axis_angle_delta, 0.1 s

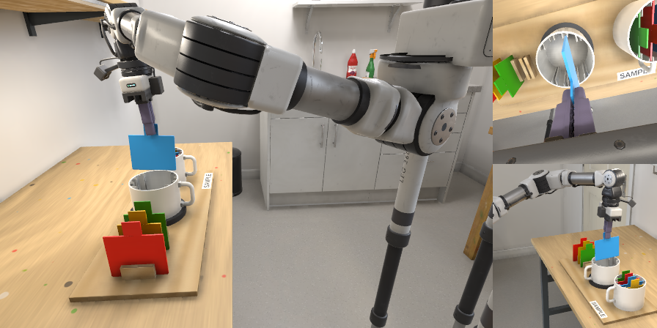R 741 -173 229, -8 0 -100, 0 -100 0, 2. Base. Camera 544 486 412, -3 -92 -39, -100 4 -2

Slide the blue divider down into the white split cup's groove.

position: 0.1 0.2 -0.5; gripper: 0.0
base: 0.0 0.0 0.0
